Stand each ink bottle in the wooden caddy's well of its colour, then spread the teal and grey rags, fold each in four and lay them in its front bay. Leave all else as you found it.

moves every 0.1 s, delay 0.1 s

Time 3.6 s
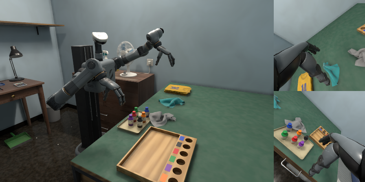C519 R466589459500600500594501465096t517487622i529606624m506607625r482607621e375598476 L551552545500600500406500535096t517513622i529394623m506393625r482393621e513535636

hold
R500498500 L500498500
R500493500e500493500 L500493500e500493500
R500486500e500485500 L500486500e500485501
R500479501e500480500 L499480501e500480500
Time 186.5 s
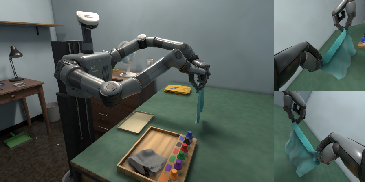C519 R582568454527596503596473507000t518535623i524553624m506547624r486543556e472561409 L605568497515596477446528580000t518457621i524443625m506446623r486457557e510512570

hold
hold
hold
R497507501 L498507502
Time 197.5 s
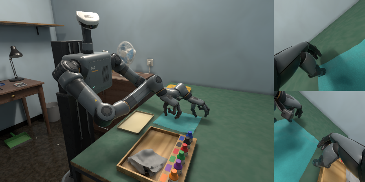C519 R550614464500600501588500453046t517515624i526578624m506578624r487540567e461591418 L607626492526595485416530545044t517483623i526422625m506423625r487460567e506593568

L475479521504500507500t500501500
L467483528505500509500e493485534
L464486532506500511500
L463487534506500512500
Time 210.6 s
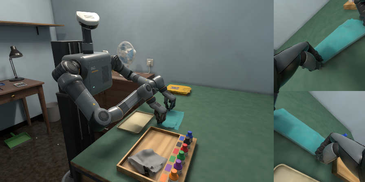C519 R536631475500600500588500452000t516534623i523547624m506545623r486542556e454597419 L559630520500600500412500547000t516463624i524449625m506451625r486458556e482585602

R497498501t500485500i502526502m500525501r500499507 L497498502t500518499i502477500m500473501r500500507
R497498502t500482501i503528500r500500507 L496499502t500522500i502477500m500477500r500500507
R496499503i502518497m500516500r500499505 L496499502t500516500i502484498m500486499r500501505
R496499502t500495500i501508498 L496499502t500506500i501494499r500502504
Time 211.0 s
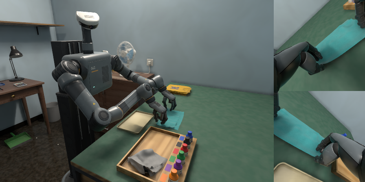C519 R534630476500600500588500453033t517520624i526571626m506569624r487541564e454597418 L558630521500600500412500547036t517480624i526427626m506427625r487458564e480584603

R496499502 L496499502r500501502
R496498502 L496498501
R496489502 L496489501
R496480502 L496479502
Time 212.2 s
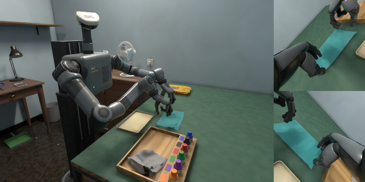C519 R542617475500600500599500489042t517518624i526576624m506576624r487540566e458588410 L555617519500600500435500576042t517483624i526424625m506424624r487460567e485572608

R527500496500472500500 L500500490499527500500
R527500498501473500500 L498501488499527500500
R527501501501473500500 L496501486500527500500
R527502504501473500500 L494502484500528500500
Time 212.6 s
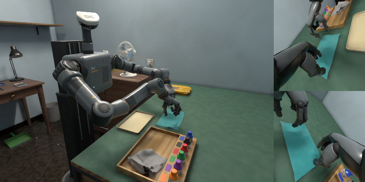C519 R553617473500600499596501530042t517518624i526576624m506576624r487540566e463581409 L554617514500600500471500596042t517483624i526424625m506424624r487460567e492571604

R527502508501473500500 L492502483500528500500
R526502510500474500500 L491502482500527500500
R526502512500474500500 L490503481500527500500
R525503512501474500500 L489503480500526500500
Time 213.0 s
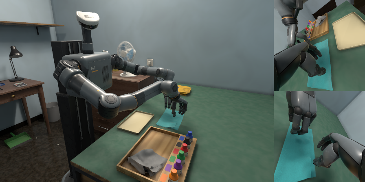C519 R565618477499600499576501565042t517518624i526576624m506576624r487540566e472573417 L551618507500600500513500599042t517483624i526424625m506424624r487460567e500574596

R520502511501479499500 L491502484500521500500
R513501508501485499500 L494501489500515500500
R506500504500492499500 L496500494500508500500
hold
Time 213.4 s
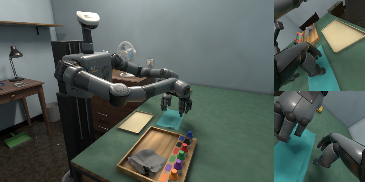C519 R573619481500600501555500583042t517518624i526576624m506576624r487540566e479567428 L548619500500600500540500592042t517483624i526424625m506424624r487460567e505576589

hold
R500500500500500500500
hold
R500500500
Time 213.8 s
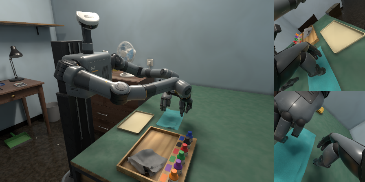C519 R573619481500600500555500584042t517518624i526576624m506576624r487540566e479567428 L547619500500600501541500591042t517483624i526424625m506424624r487460567e505576589

R499501500500499500500 L500501500
R497505504500496500500 L499505498
R494510509500491500500 L498511496
R491517513500485500500 L498517494500501500500
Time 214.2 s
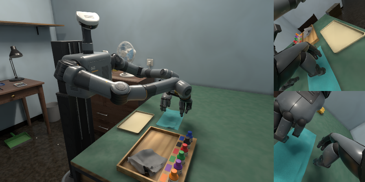C519 R572621482500600500551500586042t517518624i526576624m506576624r487540566e479567430 L547620500500600501541499591042t517483624i526424625m506424624r487460567e505577589

R490522516500482500500 L497522493
R492522513500486500500 L498522494
R495519507500492500500e504497518 L498520497
R498515502e503495512 L499514499
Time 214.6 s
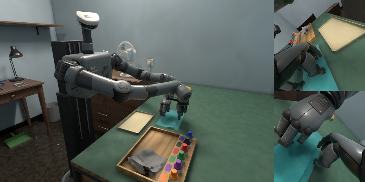C519 R569630488500600501531499595042t517518624i526576624m506576624r487540566e480567439 L547630497500600501541499591042t517483624i526424625m506424624r487460567e505581586

R499510499e503496506 L499510499
R500505500e501498503 L500505500
Re501500501 L500503501500500500500
R500503499499500501500 Lm500500501
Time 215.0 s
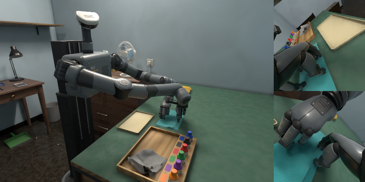C519 R568633488501600501530499596042t517517624i526575624m506576624r487540566e481566441 L546632497500600500541500591042t517483624i526424625m506424624r487460567e504582586

Ri500501501
hold
Rt500504500i500499501m500498500 Lt500496500i500502500m500502500
R500503499t500505500i500495500m500495500 Lt500494500i500505500m500505500
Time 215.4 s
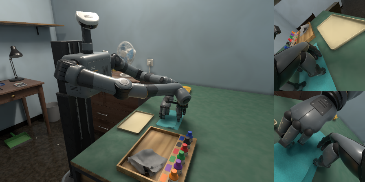C519 R568633488500600500530499596041t517518624i526575625m506576624r487540566e481566441 L546632497500600500542500591042t517483624i526425625m506425624r487460567e504582586

Rt500505500i499494500
Rt500504500m500495500 Lt500494500i500505500m500505500
Rt500504500i499494500m500495500 Li500505500m500505500
Rt500504500i500499499m500495500 Lt500494500i500505500m500505500
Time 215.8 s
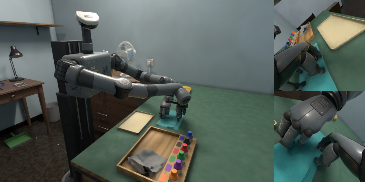C519 R568633489500600501530499596031t517524624i526573625m506569624r487540566e481566442 L546632497500600500542500591034t516479624i526429625m506430624r487460567e504582586

Rt500504500m500495500 Lt500494500i499505500m500505500
Rt500504500m500495500 Lt500493500i499506500m500505500
Rt500504500i500500501m500495500 Lt501493499i499506499m500505500
Rt500504500i500501500m500495500 Lt501493499i499507499m500505500
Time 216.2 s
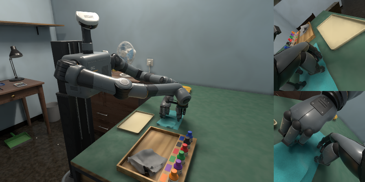C519 R568633488500600500530500596024t517528624i526574625m506563624r487540566e481566442 L546632497500600500542500591024t516475624i525433625m506436625r487460567e504582586

Rt500505500m500495500 Lt501493499i499507499m500505500
Rt500505500m500495500 Lm500505500
Rt500505500m500495500 Lt500494500i500504500m500505500
Rt500506499m500495500 Lt500494500i500504501m500505500
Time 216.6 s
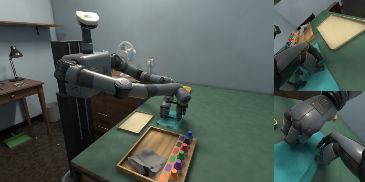C519 R568633488500600500530500596018t517531624i526575624m506557625r487540566e481565442 L546632497500600500542500591014t517471624i525440624m506441625r487460567e504582586

Rt500507499i500501500m500495500 Lt500494500m500505500
Rm500495500 Lt500492499i500505500m500505500
R500503500t500505500m500495500 L501504501t500492499i499507499m500506499
Rt500503500m500495500 Lt501493499i499508499m500506499
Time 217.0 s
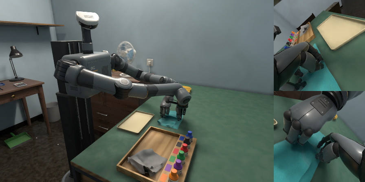C519 R568633488500600500529500596009t517538623i526575624m506551625r487540566e481566442 L546632497500600500542500591003t516464624i524444625m506446625r487460567e504582586

Rt500504500m500496500 Li499507499m500506500
Rt500504500 Lt501496500i500502499m500506500
Rt500504500 Lt501491498i499507498m500504498r500500499
Rt500505500 Lt502483494i499510496m500508495r500500497
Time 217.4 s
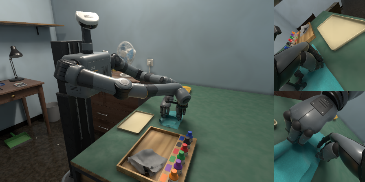C519 R568633489500600500529500596004t517541624i526575624m506549625r487540566e481566442 L546632497500600500542500591000t516464625i524446626m506449626r487460567e504582586

Rm500498499 Lt503478492i499514495m500510494
R500503498t501508497i500497500m500495497r500500499 Lr500500497
Rt502515493i499492499m500492495r500500497 Lr500500497
Rt502519492i499490499m500490495 Lr500500497
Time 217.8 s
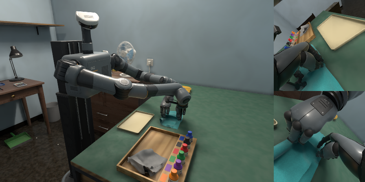C519 R568633488500600500529500596000t518546623i526574624m506548624r487540565e481566441 L546632497500600500542500591000t516463624i524448625m506449625r487460563e504582586

Rt501516493r500500497 Lr500500497
Rt500509496r500500497 Lr500500497
Rr500500497
Rr500500497 Lr500499498
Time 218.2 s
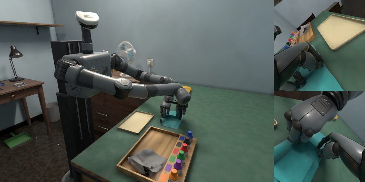C519 R568633489500600500529500596000t519555620i526569624m506542622r487540561e481566441 L546632497500600500542500591000t516462624i524448625m506449625r487460559e504582586

Rr500500497 Lr500499498
R501501498 L501503501
R501495498r500501498 L501497501r500499499
R501487499 L500488502
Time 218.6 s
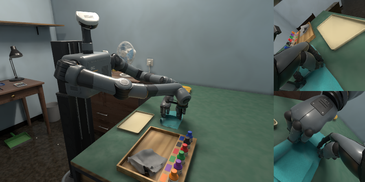C519 R568632488500600500530500596000t519555620i526569624m506542622r487540558e481566441 L546632497500600500542500591000t516462624i524448625m506449625r487459557e504582586

R500478500r500501499 L500478501r500499499
R499472500r500501499 L499473500
R499474500r500501499 L499475500
R500481500r500501499 L500481500
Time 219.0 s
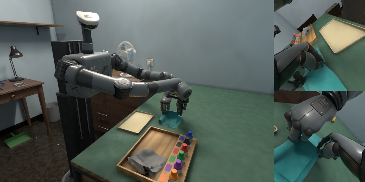C519 R568622488500600500530500596000t519555620i526569624m506542622r487542557e481563435 L546622497500600500542500591000t516462624i524448625m506449625r486458556e506578587

R500490500 L501490500
R500497500r500501500 L501497500
hold
hold
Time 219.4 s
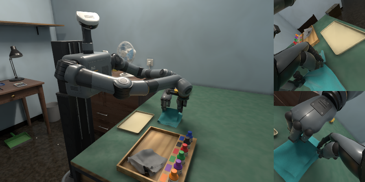C519 R568619488500600500530500596000t519555620i526569624m506542622r486543557e481562434 L546619497500600500542500591000t516462624i524448625m506449625r486458556e506577587

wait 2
Rt500503498m500500499
R500501501t498489502i500499500m500512502r500498504 L500501500
R500503501t498473504i500502500m500525503r500497507 L499502500
R500504501t498468504i500504501m500528503r500499506 L499502500
R500504500t498474503r500500506 L500502500
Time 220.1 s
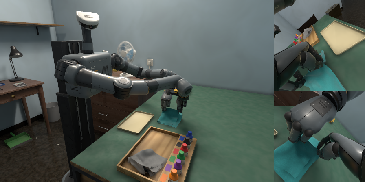C519 R568620489500600500529500596007t518540622i526569624m506558624r487540562e481563435 L546620497500600500542500591000t516462624i524448625m506449625r486458556e506578587

R500503500m500509500r500500504 L500502500
R500503500 L500503500
R500504501
R499504502500502500500 L500502500
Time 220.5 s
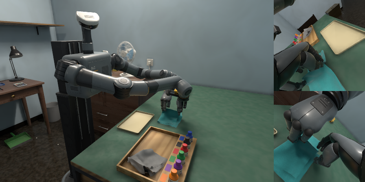C519 R568622489500600500530500596034t517522624i526572625m506572624r487540566e481563436 L546621497500600500542500591000t516462624i524448625m506449625r486458556e506578587

R498503503500504500500
R497502502500505499500 L499501500
R496501502500505499500 L499501500
R496502503500504500500
